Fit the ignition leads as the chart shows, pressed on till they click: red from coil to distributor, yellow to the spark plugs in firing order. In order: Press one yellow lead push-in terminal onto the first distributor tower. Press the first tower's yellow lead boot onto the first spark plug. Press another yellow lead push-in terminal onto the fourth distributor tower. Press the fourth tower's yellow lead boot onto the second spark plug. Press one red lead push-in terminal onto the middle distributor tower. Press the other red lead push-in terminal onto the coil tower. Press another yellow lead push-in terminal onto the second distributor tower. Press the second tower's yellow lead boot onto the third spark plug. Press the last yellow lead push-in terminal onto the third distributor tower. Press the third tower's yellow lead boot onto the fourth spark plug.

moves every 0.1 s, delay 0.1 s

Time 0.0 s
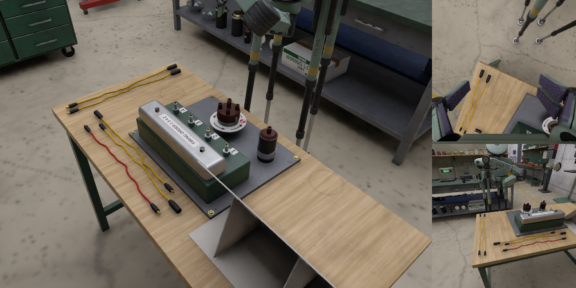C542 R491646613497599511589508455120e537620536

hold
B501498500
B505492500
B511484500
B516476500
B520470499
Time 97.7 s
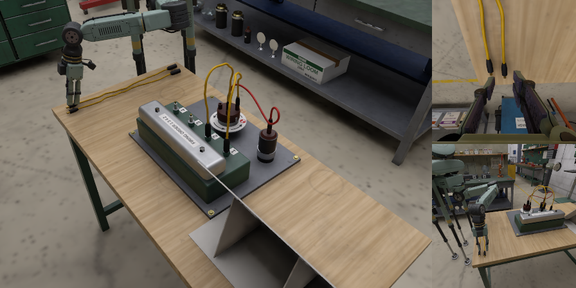C542 R363699536477596483559500419036e464635573

hold
R500508499501498499490
R499517499501497499500
R498524499501496498500
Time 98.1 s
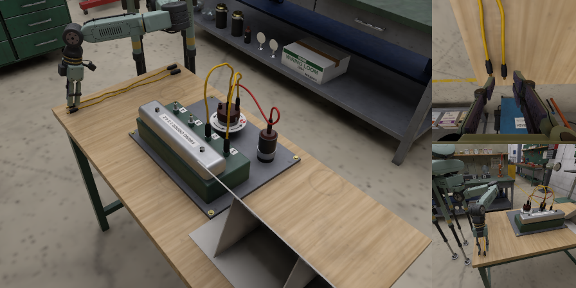C542 R363703536478596483561500420032e463636573

R498523499501497499500e495506497
R499518500500498499500e496504498
R500512500500499500500
R500506500
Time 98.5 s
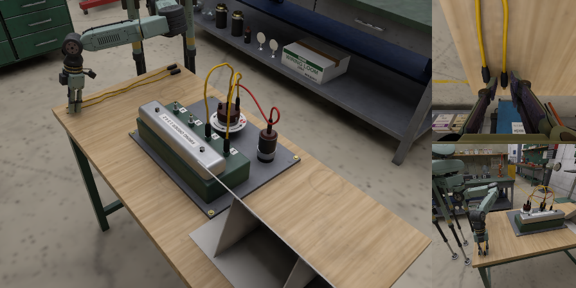C542 R363710535480596483563500422026e461639571

hold
hold
R500503500500500500474
hold
hold
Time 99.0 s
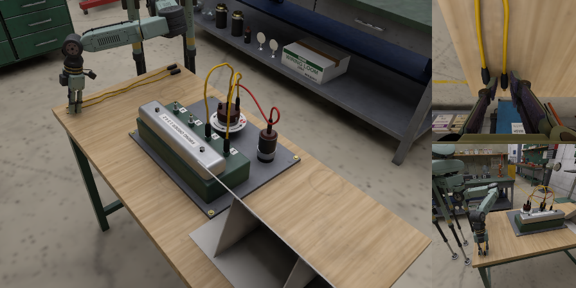C542 R363710535480596483563499423022e461639571

hold
hold
hold
hold
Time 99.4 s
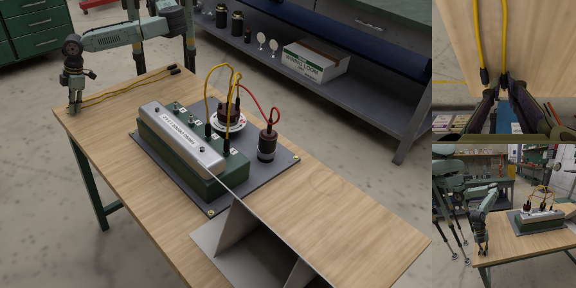C542 R363710535480596483563499423014e461639571

hold
hold
hold
R499494501
R501486499501501500500
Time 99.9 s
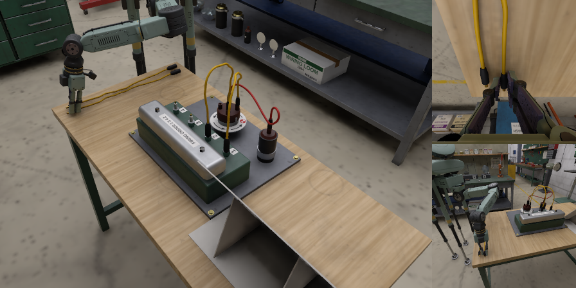C542 R363710535480596483563499423014e461639571

R507476494502504498500
R514472489503507496500
R522470481505511493500e498488502
R528473475506514490500e493488501
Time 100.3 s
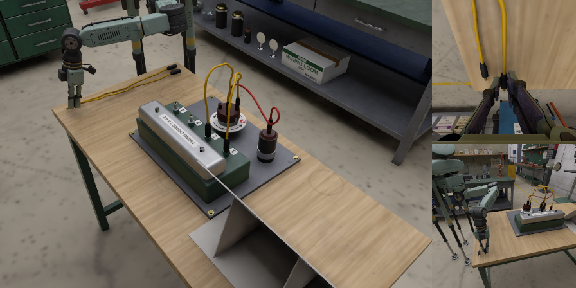C542 R367701532482598487558500418014e462636572

R533472470506517488500e488489500
R536474469506518487500e484492499
R537474468505519486500e479491498
R537474468504519486500e477490498
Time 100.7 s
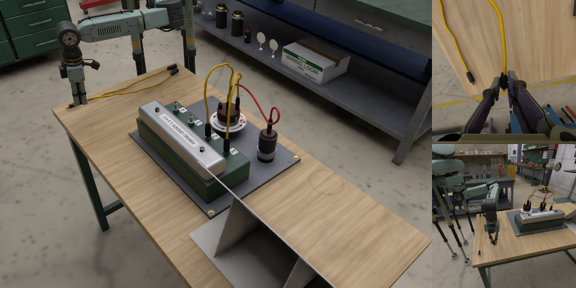C542 R381690520496600499536500407014e456632572

R537474468503519485500e475488500
R537474467502519485500
R537474467500519485500
R539474468499519485500
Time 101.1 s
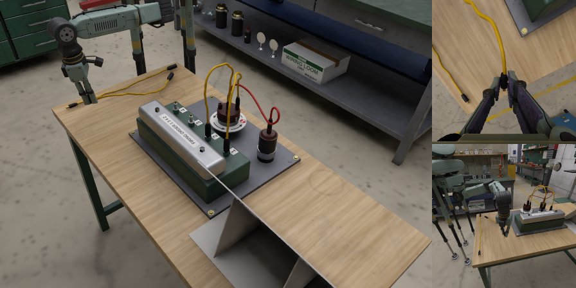C542 R396679507516599502510501400014e446628572

R541477473498519484500
R542480481498519484500e502487505
R546485491497519484500e523483509
R551489500496519485500e541479514
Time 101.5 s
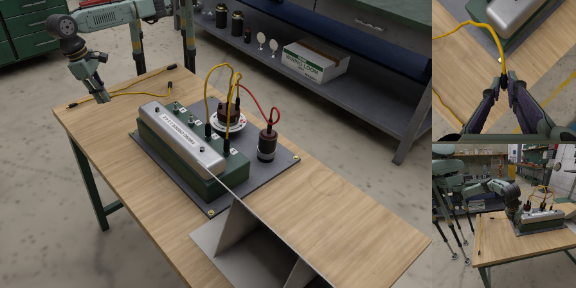C542 R413670497536593494483500401014e447623573

R554494507495519486500e552477520
R553496511495519487500e556483523
R554497514495519487500e561496523
R553496514494518487500e562505525
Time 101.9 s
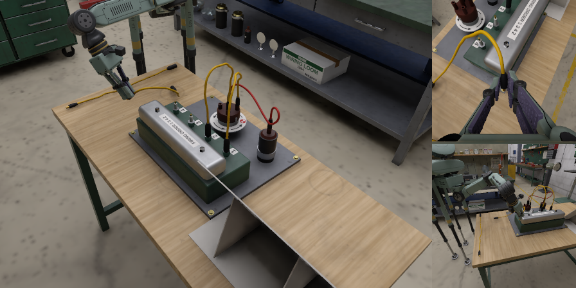C542 R435667501549583475456499410014e470617583

R554496513493518488500e562509529
R554496513492519488500e562513534
R553496513491519489500e561517540
R553497513490519489500e560524546
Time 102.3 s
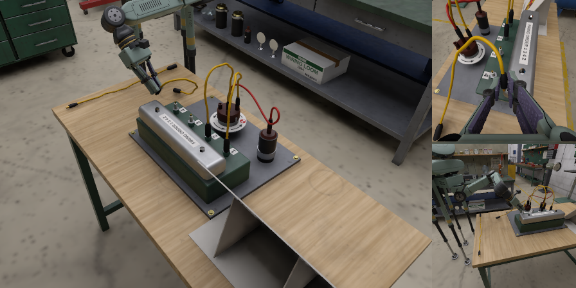C542 R457666506553571452434499425014e496622597

R552496513490518491500e555523553
R553496513489518491500e550517563
R552495513488518492500e544514571
R552497514488519493500
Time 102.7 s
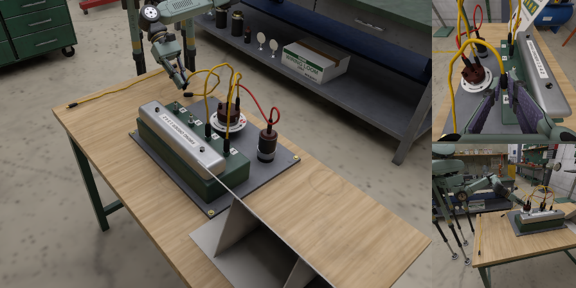C542 R478664512546555430416499445014e517630622

R552496513488519494500
R551497513487519495500
R548500512487517495500
R542504510489515496500
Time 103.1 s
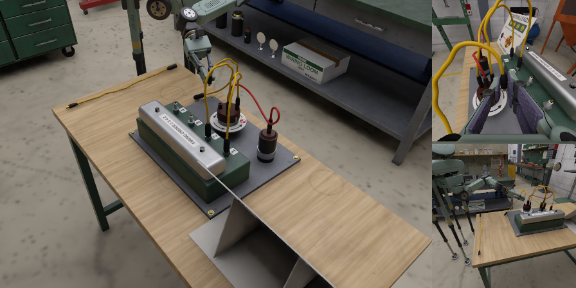C542 R499662517528537412405500470014e528642653

R532512505492511498500
R523518501494508499500
R512524497
R505524496499501500500
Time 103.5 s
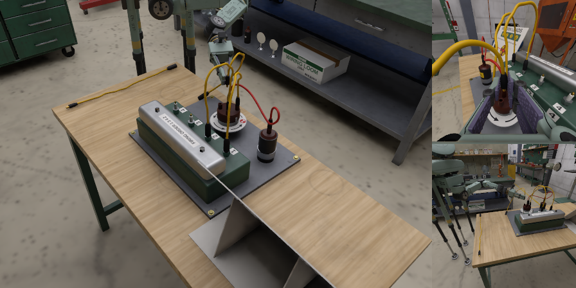C542 R512668519515526405401500484014e528654664

R500518496
R500512498500500500500
R500506500
hold
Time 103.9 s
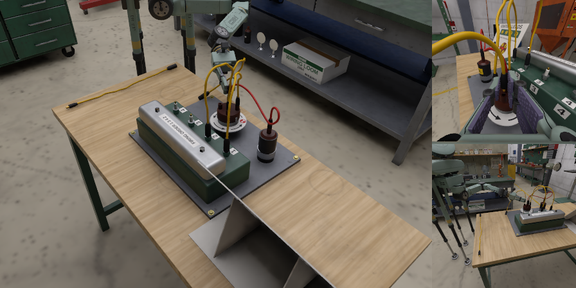C542 R512675518515526405401500485014e529659663

R500501500
hold
hold
hold
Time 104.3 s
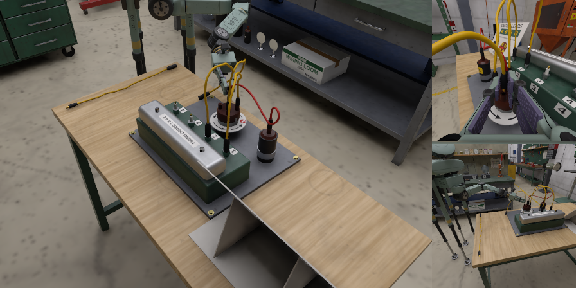C542 R512675518515526405401500485014e529659663

hold
hold
hold
hold
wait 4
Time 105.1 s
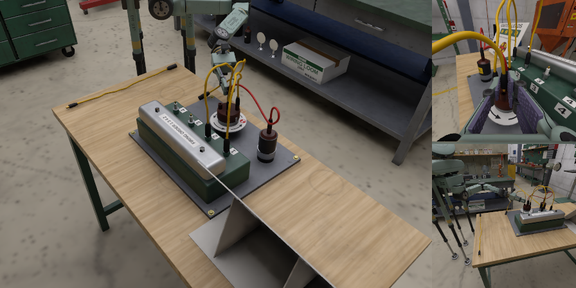C542 R512675518515526405401500485014e529659663

hold
hold
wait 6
R501502500
R501505500500500499500
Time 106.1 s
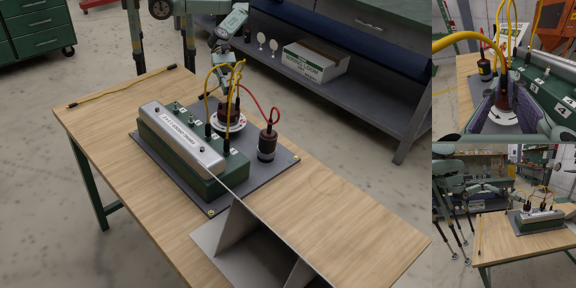C542 R512675518515526405401500485014e529660663

R501508500
R500509501499500499500
R500512500500500499500
R501515500501500500500
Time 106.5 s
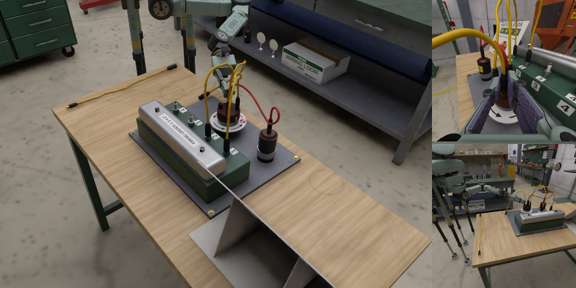C542 R512678518515525404401502485014e528664663

R501517499503500501500
R501519499
R501516499
R501514499
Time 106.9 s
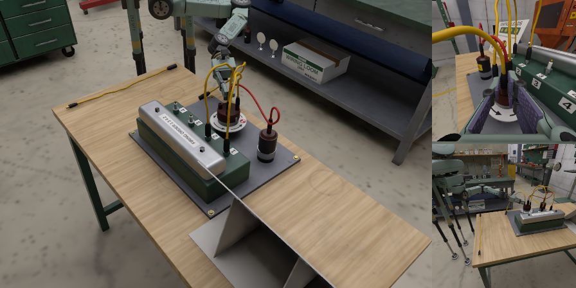C542 R512680518515524404401502485014e528666663

R501510500503500501500
R501505500502500501500
hold
R501504500
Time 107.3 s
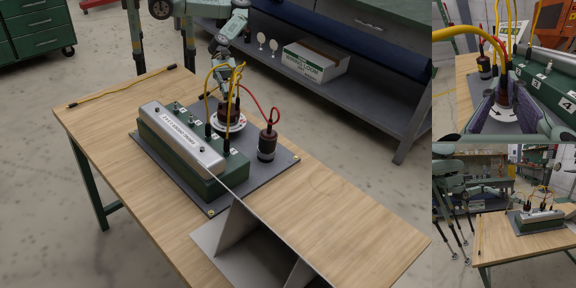C542 R512680518515524404401501485014e528666664

hold
hold
R500503500501499500510
R500502500501499500509
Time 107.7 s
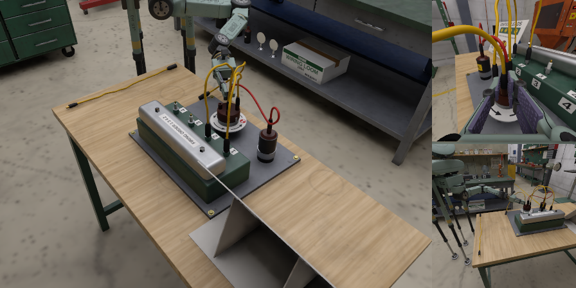C542 R512681518515524404401501485016e528666664

R500500500
hold
hold
hold
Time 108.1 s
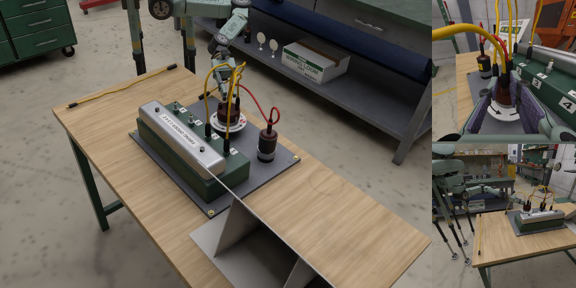C542 R512681518515525404401501485023e528665663

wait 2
R499496507
R498492514500500500513
R497486521502499500500
R496481523504497501500
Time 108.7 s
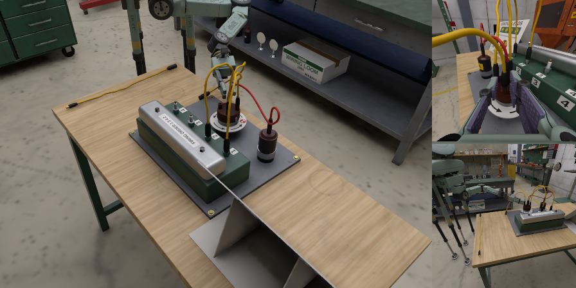C542 R512678522515525404401501484024e528661668

R495477522507492502500e499461509
R496476519511488503500e497450497
R495479515515485505500e495442485
R495483513518482507500
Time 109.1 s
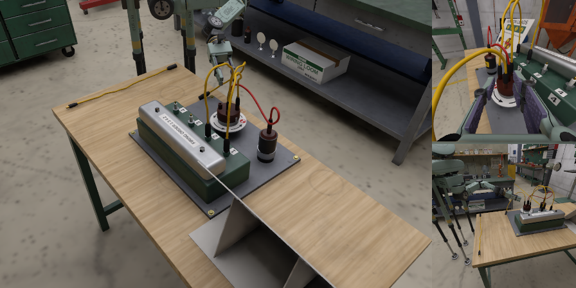C542 R510669531526537411404501472036e527642669

R493487513519480509500
R491491515519479510500e491461468
R489496518518479511500e494480466
R489500520517479512500e497494466
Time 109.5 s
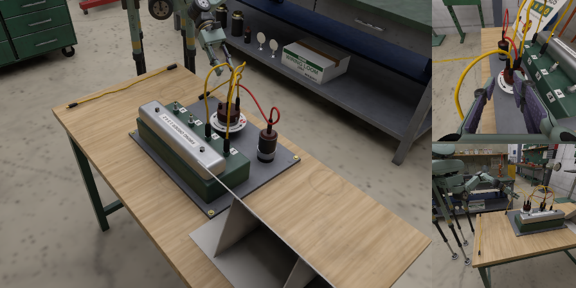C542 R507665537541561433415499447036e523626657

R488501521516480513500e499501469
R487501522515480514500
R487501522515480516500
R487501521513480516500
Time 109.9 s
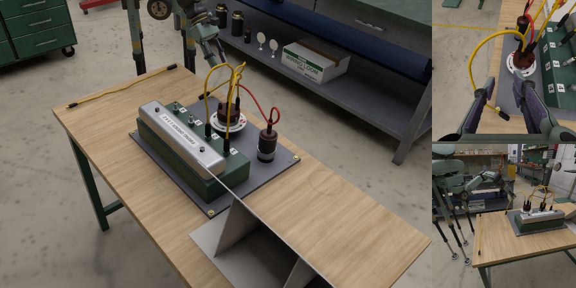C542 R502665546543581460433498425036e522625646

R488503520512479518500
R488505518511480518500
R490509516509480519500e499501494
R491513513508480519500e500501499
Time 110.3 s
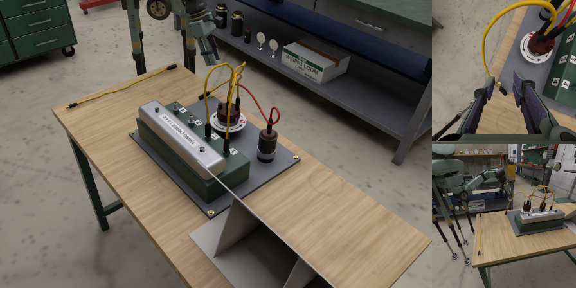C542 R497666554528595485457498410036e522625642

R493518510506479520500e504510501
R494522507505480520500e508520502
R495524505503482518500e509524505
R496526504502485516500e508524507
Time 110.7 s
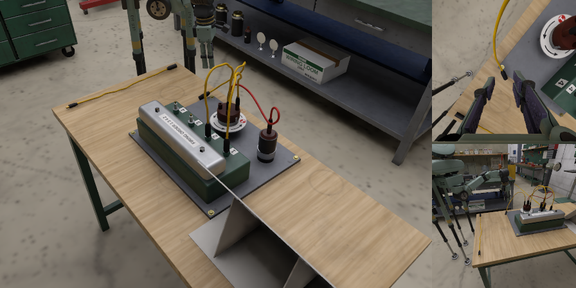C542 R495674558504600497486498401036e524631643

R496529503501489512500
R496529501500493508500
R496527500500496504500
R497521500
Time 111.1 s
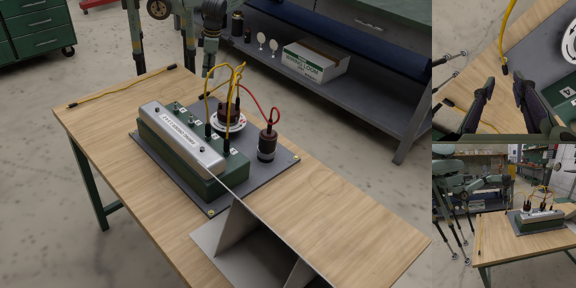C542 R493686559488599498501498400036e526640645

R498512500
R499504500
hold
hold
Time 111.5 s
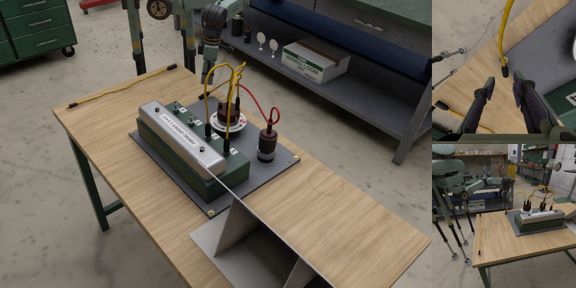C542 R492690559488599498501498400036e527642645

R499507499500498500496e500499501
R497515499499496501500
R496523498499494501500
R495526498499493501500
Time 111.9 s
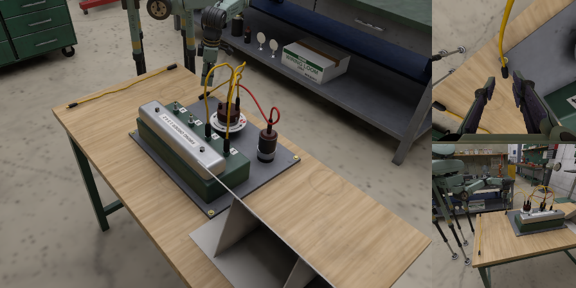C542 R491694558487599497505497400032e527644646

R496527498499494501500
R496524499e501509501
R497519499499499500500e501505502
R498514499e501505500
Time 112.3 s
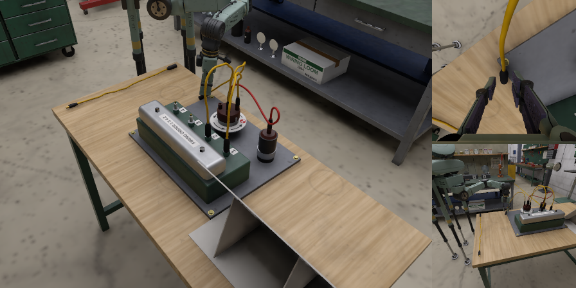C542 R489704558487599495512497401032e528648646

hold
R500502500
R500500500
R500500500500500500468
hold
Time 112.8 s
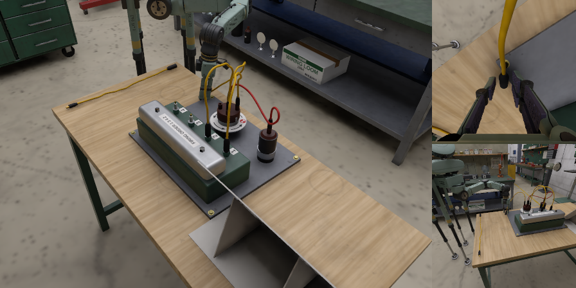C542 R489707557487599494512496401032e528650646

hold
hold
hold
hold
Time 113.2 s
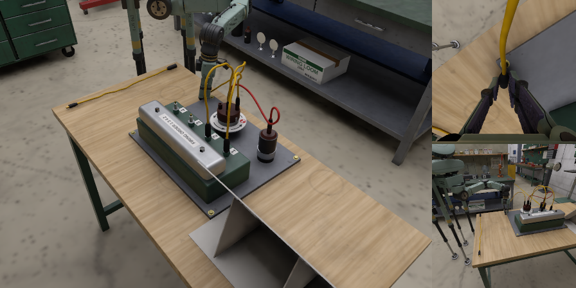C542 R489707557487599494512496401018e528650646

hold
hold
hold
hold
R500492500
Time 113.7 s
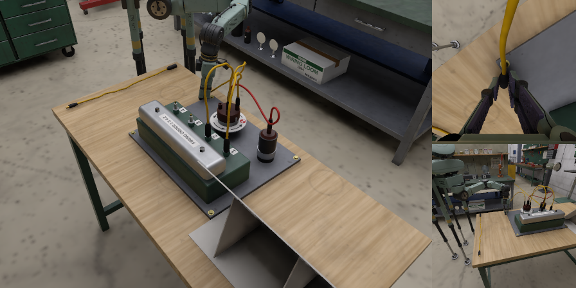C542 R489707557487599494512496401018e528650646

R499484499500500499500
R496474496500503497500
R492467492501506494500
R486461486501509490500e490468473
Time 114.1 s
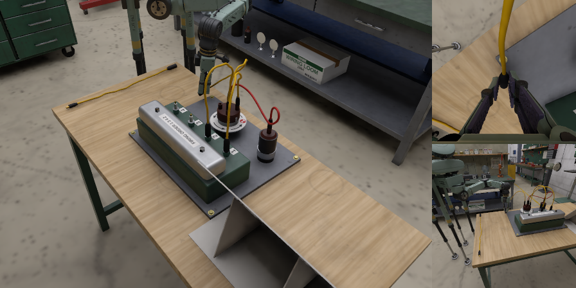C542 R488697556491599495507496400018e527644642

R483460482500512487500e485462467
R479459478500514485500e480460463
R478461476499515484500e477463463
R478463471498516483500e474467462
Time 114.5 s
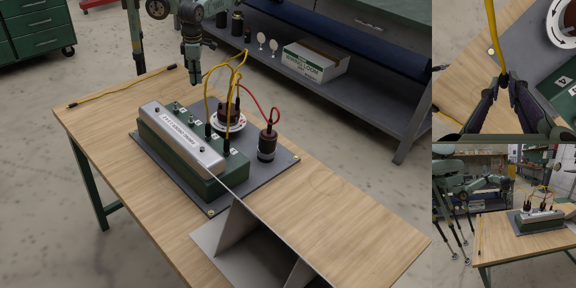C542 R480681547510599495488496401018e519629628

R479466466497516483500e471470462
R481472461495516483500e470475464
R482476457494516483500e471482466
R482477454493516484500e474497463
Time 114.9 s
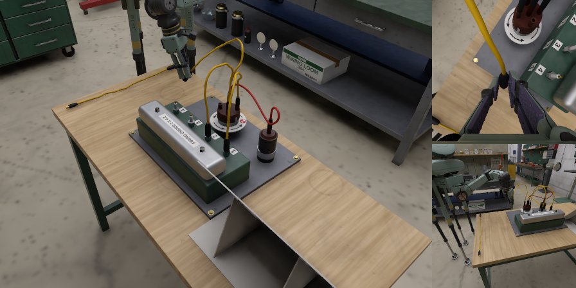C542 R472669532531594485465497406018e507618613

R483479452492516484500
R488482453491516485500
R495483453490517485500e485506479
R505486453490517486500e494511486
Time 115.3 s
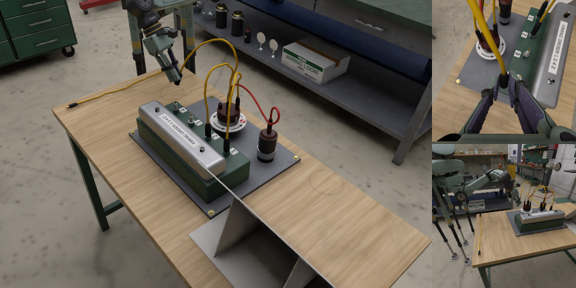C542 R466660513545583467444497417018e498619601

R515490453489516486500e501516491
R521495455489515488500e507520496
R522502462490513490500
R520511469492510492500
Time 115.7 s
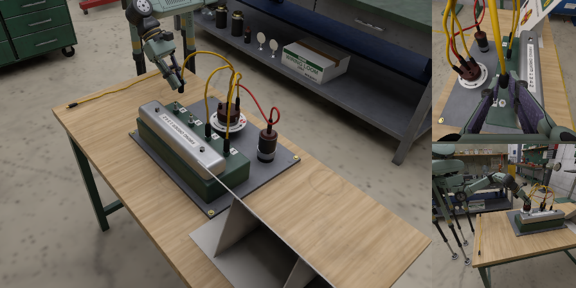C542 R473658495549569447428498430018e499625598

R515518478494507495500
R510524487496504498500
R506525494
R503520498
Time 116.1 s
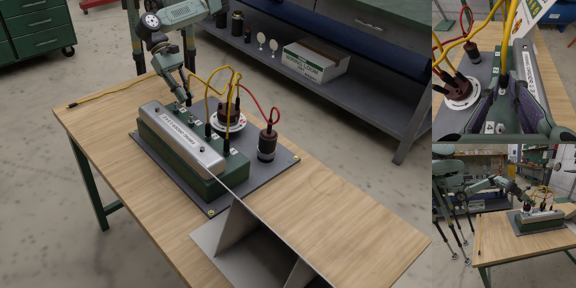C542 R477666488549563440424497435018e501631597

R501513500
R501506500
R501503500
hold
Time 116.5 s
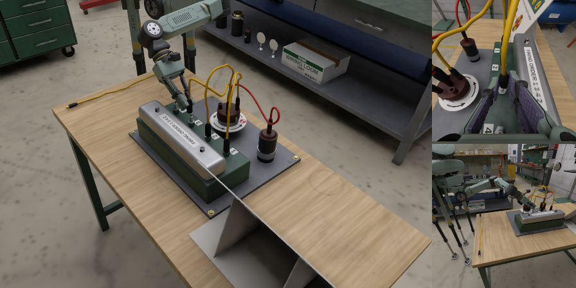C542 R478669488549563440424497435018e502633597

hold
R501502500501501500500
R502505501501501499500
R502509501
R501512500
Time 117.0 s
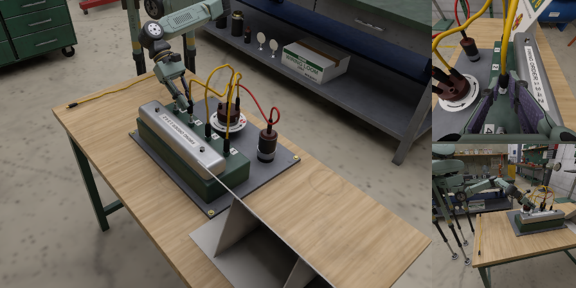C542 R478671488549563440423498436018e502634598

R500515500
R500516500501501500500
R500517500
R501521499502500501500e501506499
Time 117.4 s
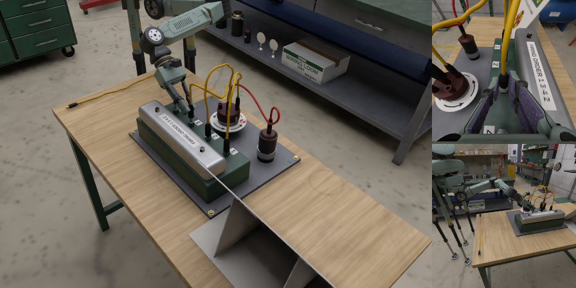C542 R478676488549563440423499436018e503637597

R500520499502500502500
R500519499
R500517499
hold
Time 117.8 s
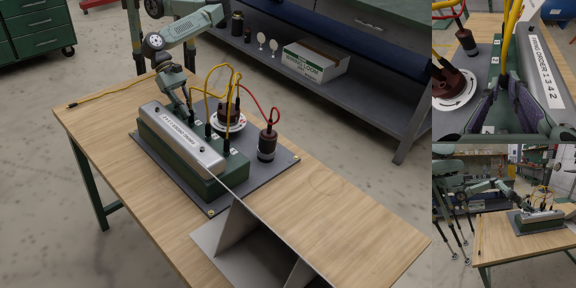C542 R478679488549563440423499436018e503638597

R500509499502500501500
R500505499501500500500
R500504500
hold
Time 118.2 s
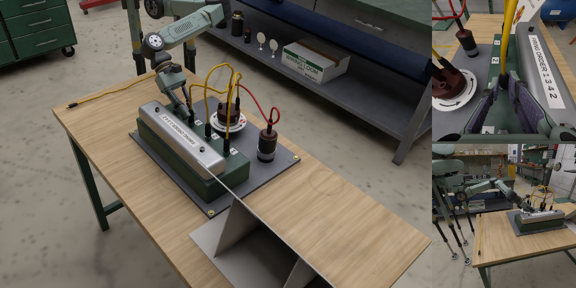C542 R478679488549563440423499436018e503637597

hold
hold
R500503499500500501510
R500502499500500501509
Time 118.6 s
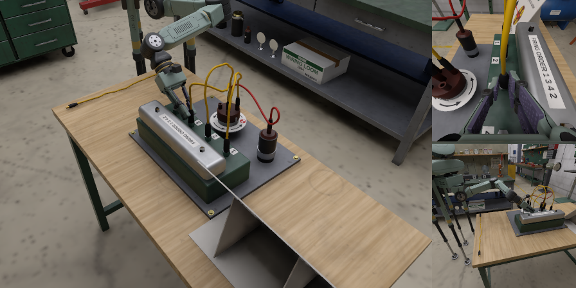C542 R478680488549563440423499436020e503638597

hold
hold
hold
hold
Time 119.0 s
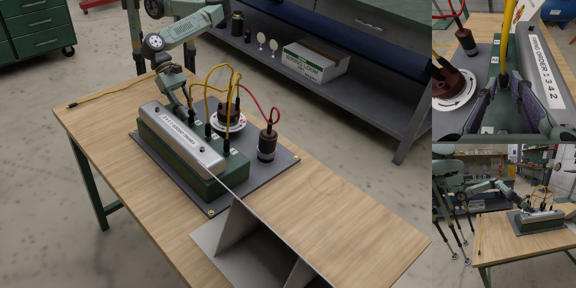C542 R478680488549563440423499436027e503638597

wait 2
R496494505
R492487510500500500509
R489477515501499500500
R487470517502498501500
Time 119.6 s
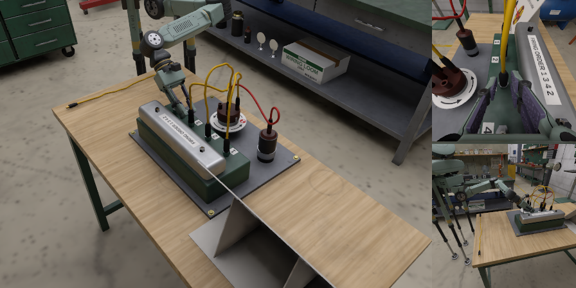C542 R476676491549563440423498436030e503635598

R487462518503496503500e494477503
R488458519504493506500e491476501
R491461522506490508500e490479500
R494471527508487511500e492485500
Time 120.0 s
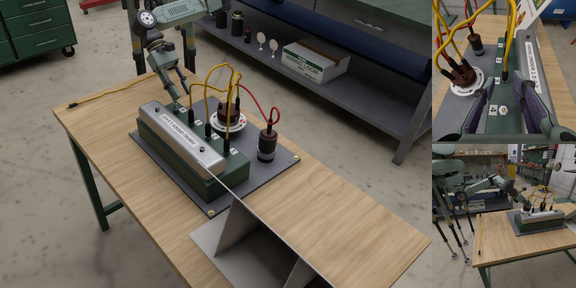C542 R471661499549569446428497431036e501626599

R498486535510485513500e499492503
R500501542510483515500e506500506
R499513547510482515500e511507508
R495518548510482516500e511502512
